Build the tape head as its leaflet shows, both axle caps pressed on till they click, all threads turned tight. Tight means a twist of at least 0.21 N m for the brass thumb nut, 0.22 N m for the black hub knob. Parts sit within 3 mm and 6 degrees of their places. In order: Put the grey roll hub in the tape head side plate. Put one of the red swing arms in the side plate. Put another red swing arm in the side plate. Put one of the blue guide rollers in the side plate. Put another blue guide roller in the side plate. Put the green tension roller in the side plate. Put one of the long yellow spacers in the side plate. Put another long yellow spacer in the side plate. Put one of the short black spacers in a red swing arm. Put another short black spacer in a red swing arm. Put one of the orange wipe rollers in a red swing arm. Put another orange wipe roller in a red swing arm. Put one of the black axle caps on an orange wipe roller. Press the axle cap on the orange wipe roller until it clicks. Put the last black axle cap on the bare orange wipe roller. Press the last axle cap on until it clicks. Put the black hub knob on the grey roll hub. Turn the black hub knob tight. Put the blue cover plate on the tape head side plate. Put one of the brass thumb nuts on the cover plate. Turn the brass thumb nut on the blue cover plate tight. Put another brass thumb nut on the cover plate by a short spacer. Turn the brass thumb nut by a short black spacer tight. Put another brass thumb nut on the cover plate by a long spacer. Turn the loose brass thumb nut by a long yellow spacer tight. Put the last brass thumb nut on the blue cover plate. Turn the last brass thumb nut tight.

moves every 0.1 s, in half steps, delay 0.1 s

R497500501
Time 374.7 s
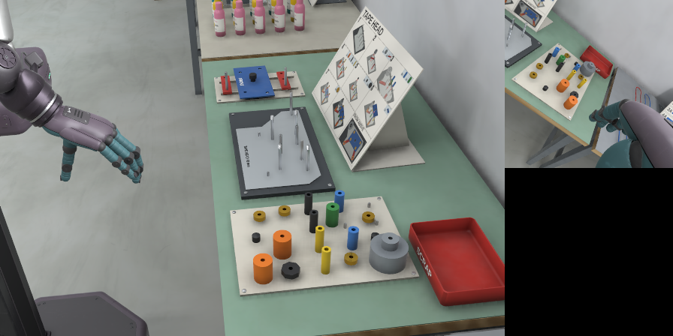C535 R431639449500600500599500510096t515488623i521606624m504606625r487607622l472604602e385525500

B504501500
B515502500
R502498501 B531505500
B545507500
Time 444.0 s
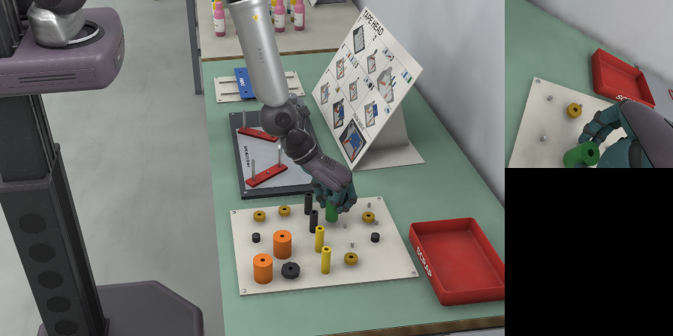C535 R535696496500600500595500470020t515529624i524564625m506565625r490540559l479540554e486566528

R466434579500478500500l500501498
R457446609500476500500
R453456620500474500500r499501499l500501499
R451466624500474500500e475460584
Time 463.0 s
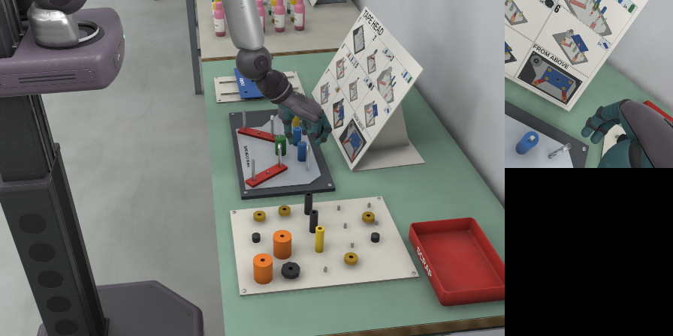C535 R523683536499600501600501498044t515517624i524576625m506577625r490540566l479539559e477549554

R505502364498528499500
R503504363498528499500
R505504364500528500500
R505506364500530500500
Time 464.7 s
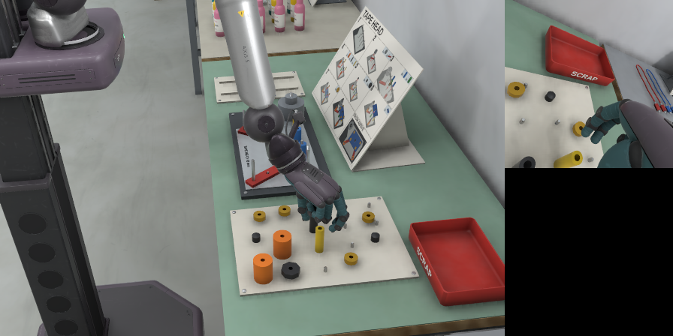C535 R526690475500600500589500454044t515517624i524576625m506577625r490540566l479539559e482559518

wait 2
R497524501t500512500i500488500m500488500
R496548503
R496564503t500511500i500488500m500488500
R497556501t500510500
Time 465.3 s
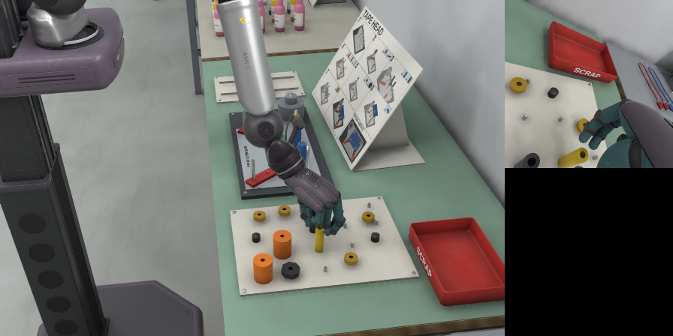C535 R526695475500600500589500454024t515527624i524566625m506566625r490540566l479539559e483563518

R498538499t500505500i500495500m500495500
R498520499i500495500m500495500
Rt500499500i500499500m500499500
R497502501t501504499i499499499m500499499r500500499
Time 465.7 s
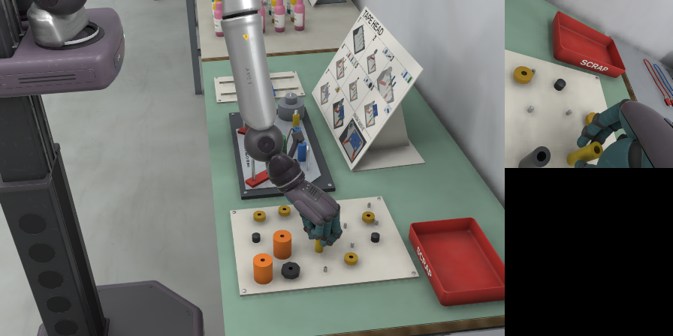C535 R526702475500600500589500454012t515533624i524560626m506560626r490540566l479539559e485570518

Rt501509497i499498498m500498498r500500497l500500498
R497498501t501510497i499496498m500496498l501500497
R497486501r500500497
R499472502i499494499m500495498r500500497l501501497
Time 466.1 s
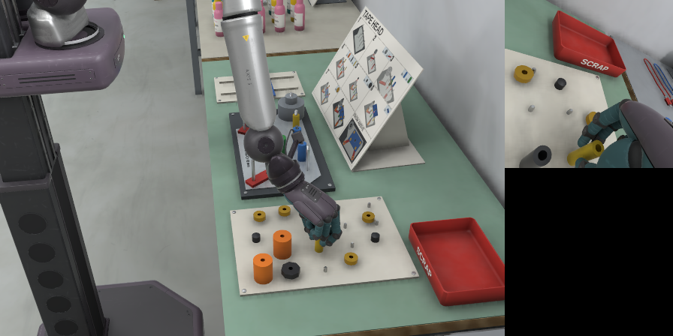C535 R526702475500600500589500454010t515535623i524560625m506560625r490540563l479539557e485570518

R498450508500496500500
R499432520500490500500i499495499r500500497l500500498
R498420546500484500500t500508498m500496499r500500497l500500498
R498418576500480500500e478418540
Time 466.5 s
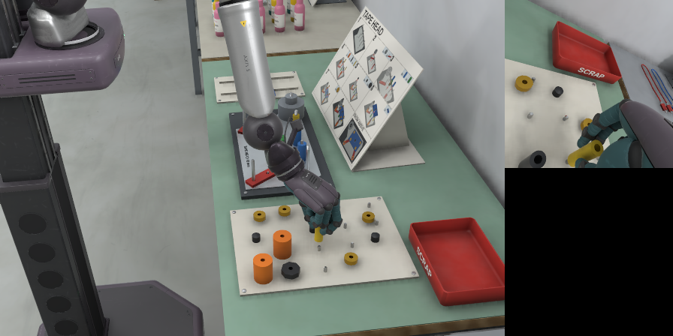C535 R526694477500600500590500456010t515535624i523559625m506559624r490540560l479539554e484564518

R496428605502476501500r500501497l500501498e479426559
R495438618502474501500
R494452624502474501500
R495460627500476500500r500501499l500501499
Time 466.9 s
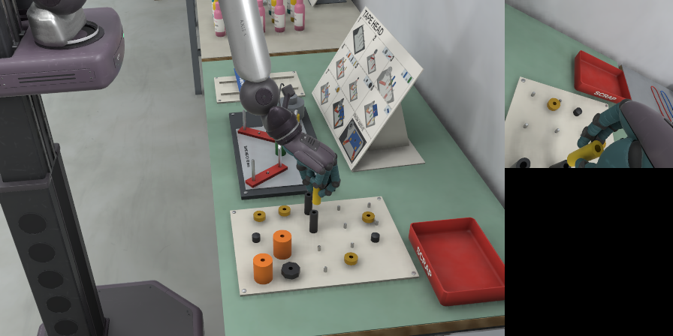C535 R526682493500600500595500469010t515535624i523559625m506559625r490541557l479540552e480551527

R496468630500476500500
R497474632500474500500
R495480631500474500500r499501499l500501499
R495486631500474500500
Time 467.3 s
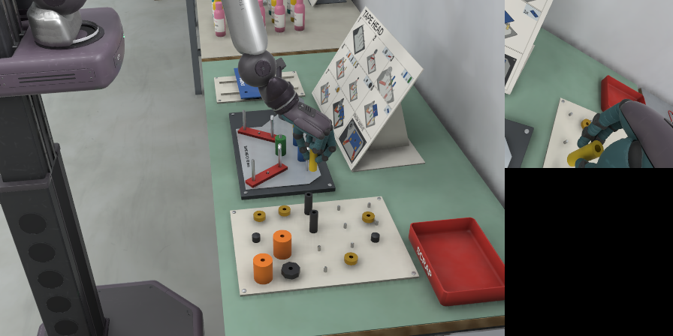C535 R526676515500600500599500483010t515535624i523559625m506559625r490542557l478541551e477544540

R496492625500476500500
R497500614502476501500e485500567
R495510593502480501500e492510553
R497516569502482501500
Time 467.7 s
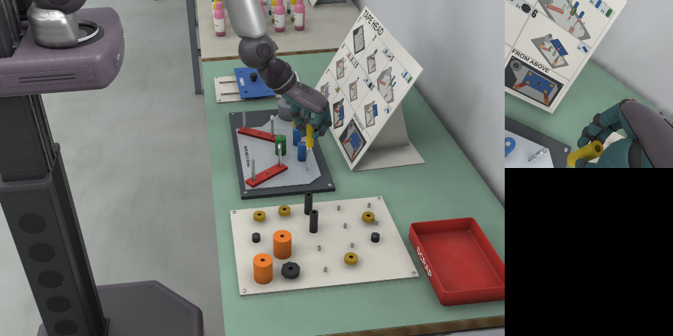C535 R525675536500600500600500498010t515535624i523559625m506559625r490542556l478542551e473542553

R496518541
R499514518
R498510504
R498504499501500498500
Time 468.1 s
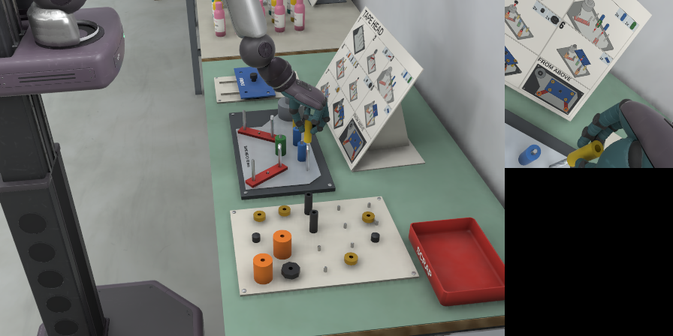C535 R525678544499600500600501504010t515535624i523559625m506559625r490542556l478542551e473544558

hold
hold
hold
hold
Rt499508497r500501500
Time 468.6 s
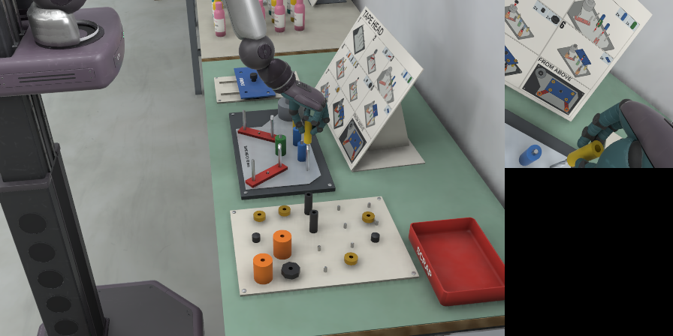C535 R525679544500600500600500504010t515535624i523559625m506559625r490542556l478542551e474545558

R499498497
hold
R500498496
hold
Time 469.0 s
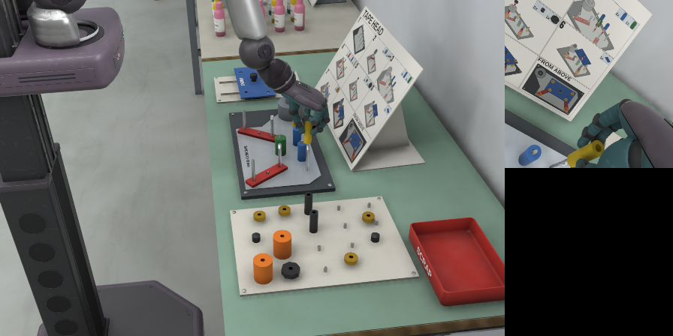C535 R525679543500600500600500504010t514535623i523559625m506560625r490543556l478542550e474545558

hold
hold
R498504499
R498508499
R498512499
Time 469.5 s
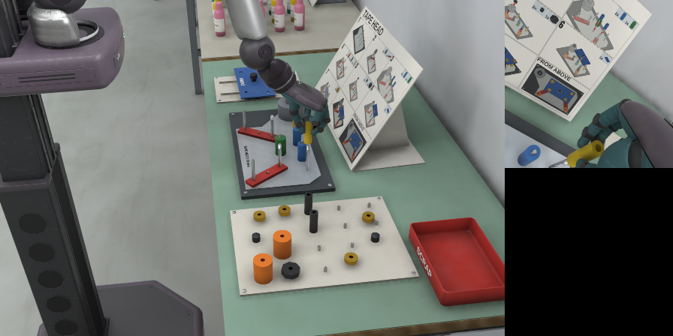C535 R525679543500600500600500504010t514535623i523559625m506560625r490543556l478542550e474545558

R498512499
R498514499499500497500
R496516500498500495500
R494518499499500493500
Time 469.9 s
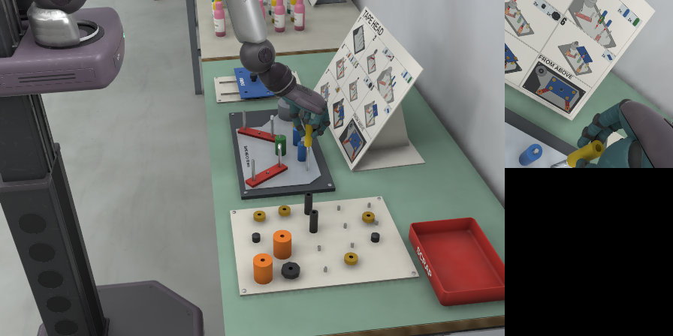C535 R526681543500600500600500504010t514535623i523559625m506560625r490543556l478542550e475547559

R494520499500500491500
R495524497
R496530498
R498536499
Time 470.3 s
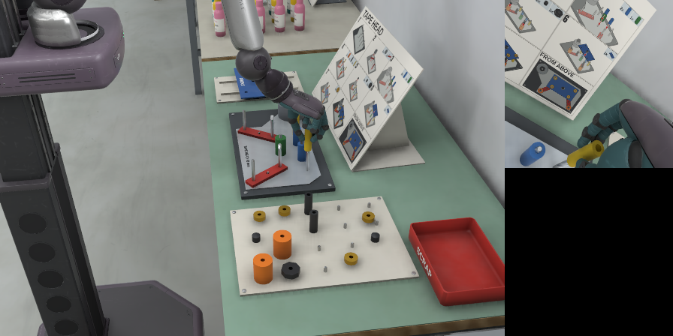C535 R525685543505600500600495504010t514535623i523559625m506560625r490543556l478542550e476552562

R498540499
R498542499
R498542499
R498540499
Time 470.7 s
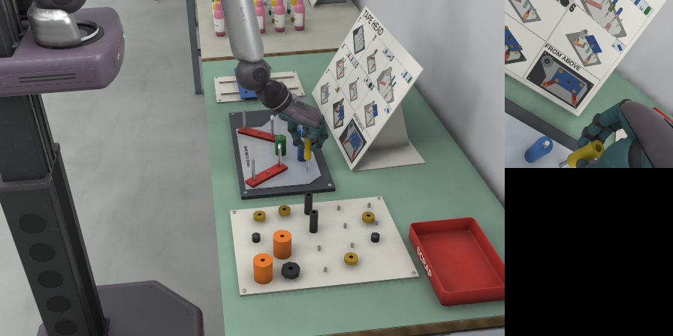C535 R525691544505600500600495504010t514535623i523559625m506560625r490543556l478542550e478559563

R498536499
R496528498t501507498m500495497
R498520499
R496512498
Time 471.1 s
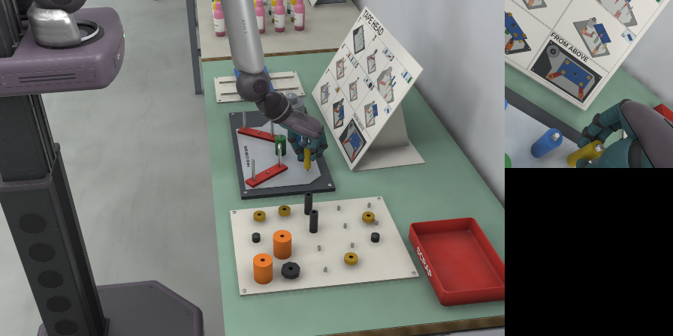C535 R525698544505600500600495504010t514535623i523559625m506560625r490543556l478542550e480565564

hold
hold
R498500499
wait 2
R498496499t500504499i500498499m500498499
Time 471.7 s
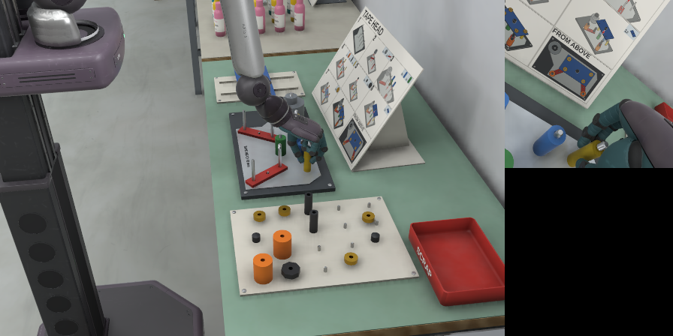C535 R525699543505600500600495504010t515535623i523559625m506560624r490543556l478542550e481567564

Rt500501500i500500501m500500501
Rt500498500i500502500m500502500
R498494499t500496500i500504500m500504500
R499478497t500489500i500511499m500511499r500499502l500499501
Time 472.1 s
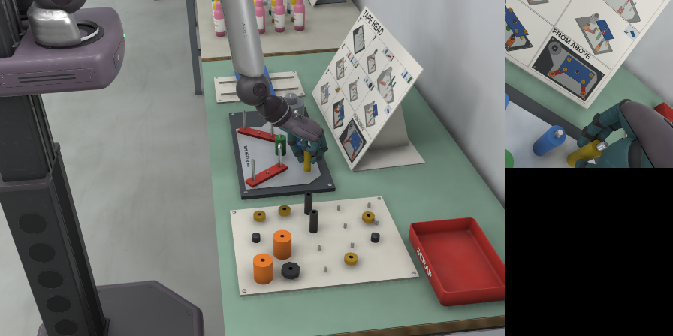C535 R525699544505600500600495504012t514534624i524561626m506561625r490543556l478542550e481566564

R498456495t500485501i500516500m500516500r501497503l501498505e488462501
R498432483500506500500i500512500m500512500r500499505l500498504
R497422467501510503500t501493500r500499503l501498506
R499434431501518503500i500501500m500501500r500500502
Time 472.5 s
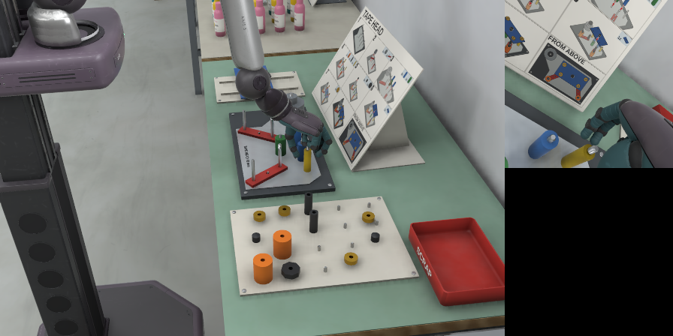C535 R525694543505600500600495503040t514520624i524575625m507576625r490541559l478540554e479561564

R500454395501524503500r500500502l501500504
R500476370501526503500r500500502l500500502
R498488360501528503500r500500502
R498500360501528503500r500500502l500500501
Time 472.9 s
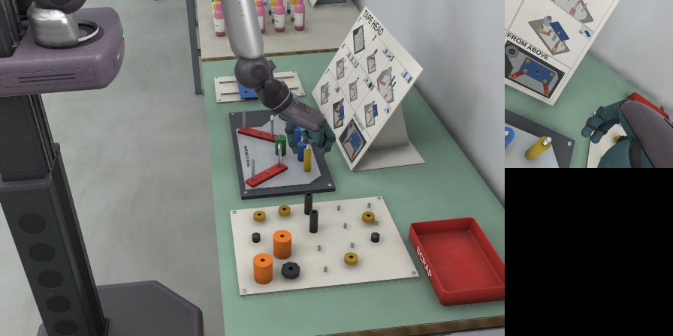C535 R525685529504600500600496491044t515518624i524576625m507577625r490541562l479539559e479552554

R497508362501528503500r500500502e517512414
R498516369501528503500r500500502e516520420
R497520378501528503500e514526428
R498526399501524503500r500499501
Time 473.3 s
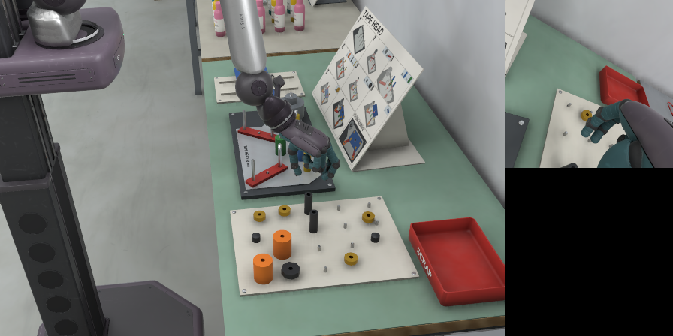C535 R525685506502600500597498475044t515518624i524576625m507577625r490541565l478539560e481553539

R497530421501518503500
R499528452499512502500
R497524476
R499514493
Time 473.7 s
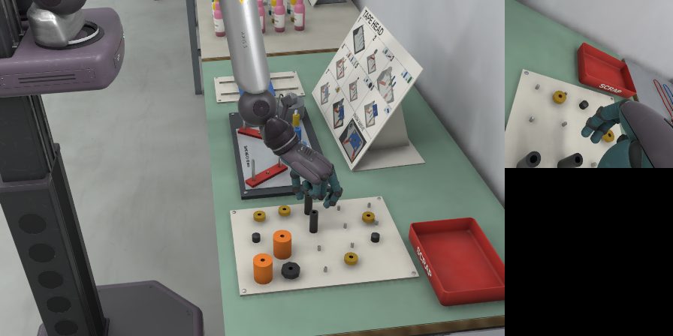C535 R525690491500600501593500464044t515518624i524576625m507577625r490540566l478539560e483558529

R498508499
hold
hold
hold
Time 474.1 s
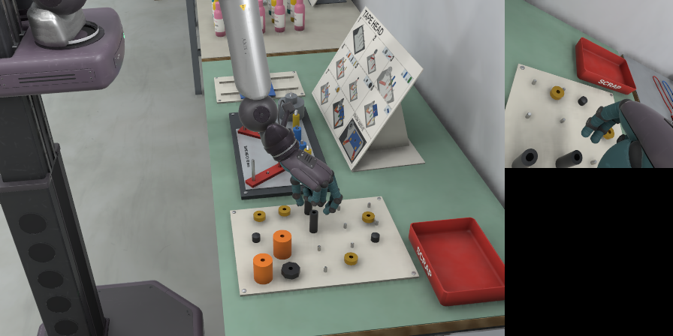C535 R525692490500600500593500463044t515518624i524576625m507577625r490540566l478539560e484560529

hold
hold
R497498501
hold
hold
R499498502
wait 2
R497522501t500511500i500488500m500489500
R497542501
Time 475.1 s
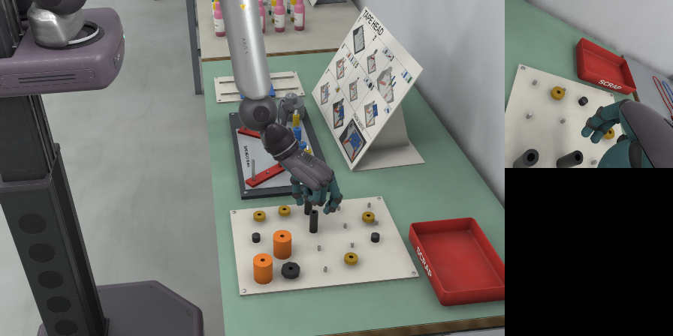C535 R525692490500600500593500463043t515518624i524576625m507577625r490540566l478539560e484560530

R496556500t500511500i500488500m500489500
R498548499t500509500m500490500
R498534499t500507500i500495500m500496500
R498518499t500502500i500495500m500495500
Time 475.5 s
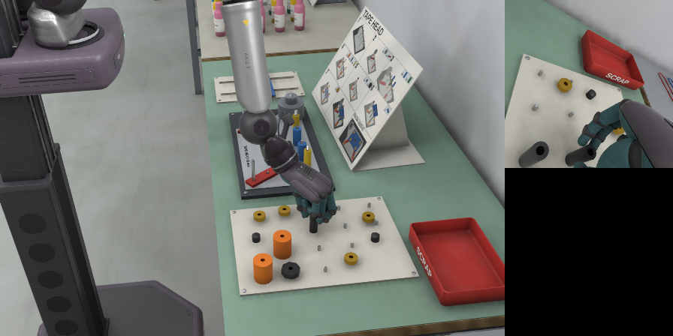C535 R525701490500600500593500463015t515532624i524562625m507562625r490540566l478539560e486567530

Rt500502500
Rt500502499i500499499m500498499
Rt501508498i499499499m500498499r500501498l501500498
R497498501t501511496i499497498m499497498r500500497
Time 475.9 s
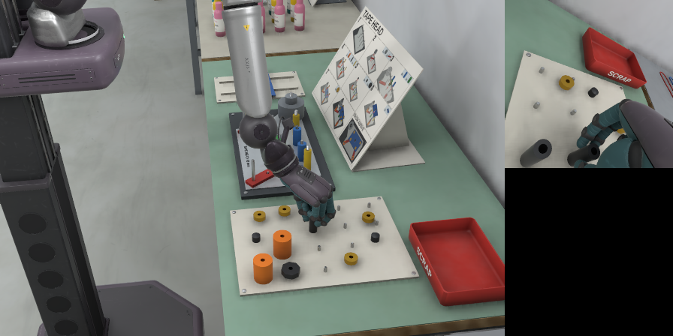C535 R525702490500600500593500463012t515533624i524560625m507560625r490540566l478539560e487570530

R498486499t501509497r500500497l501500497
R498470499t500509497i499494498m500495498r500500497
R498448499t500508498r500500497l501500497
R497430505r500500497
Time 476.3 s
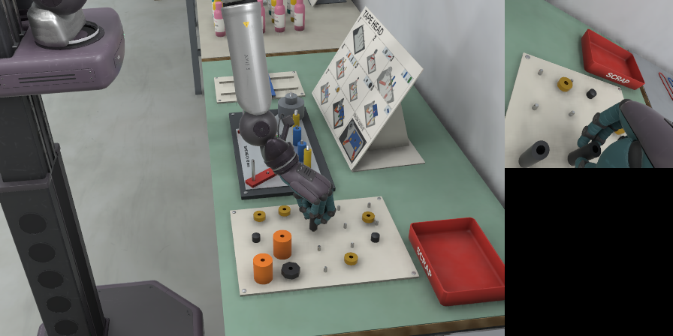C535 R525700490500600500593500463009t516536623i524560625m506560625r490540562l479539556e486568530

R492422536500494500500i499495499r500500497l500500498e478426529
R482424572500488500500r500501497l500500498e474426552
R475438605500478500500e475436573
R471452621500472500500l500501498e474446574
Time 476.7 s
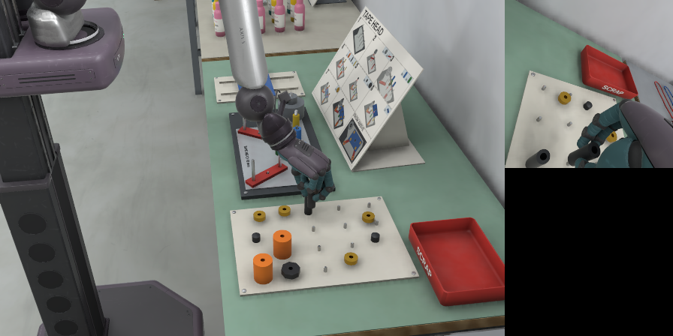C535 R523687497500600500594500466010t515535624i524559625m507559625r491540558l479539553e483557533

R470464627500470500500r499501498e473458576
R469470629502468501500e471464575
R469474629502468501500e469468574
R468478631502468501500r500502499l500501499
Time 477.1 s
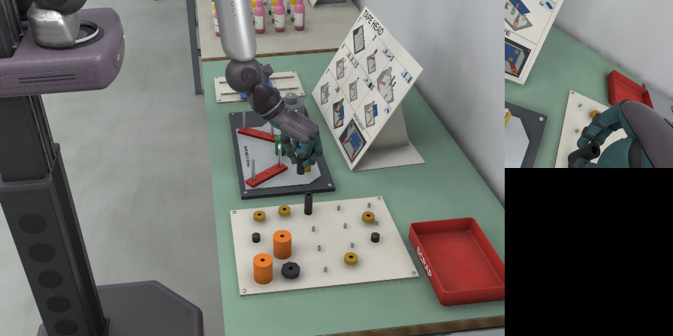C535 R519681519500600500599500483010t515535624i524559625m507559625r490541557l479540552e478548547

R468480631500468500500
R468482631500468500500
R468484631500468500500
R468486631502468501500
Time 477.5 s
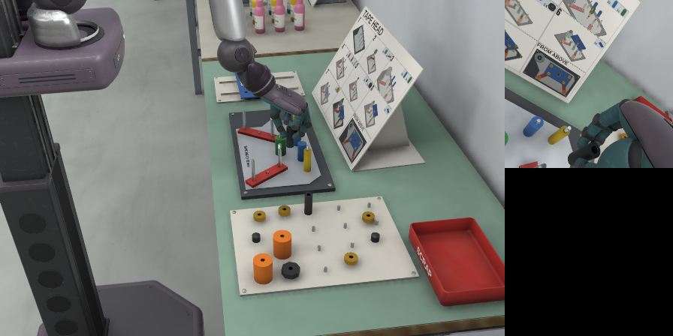C535 R514678541500600500600500502009t515535624i524559625m507559625r490543556l478541551e472544559

R468488631500468500500
R469492629500468500500
R469496624500468500500e461496561
R472500615502468501500e467500553
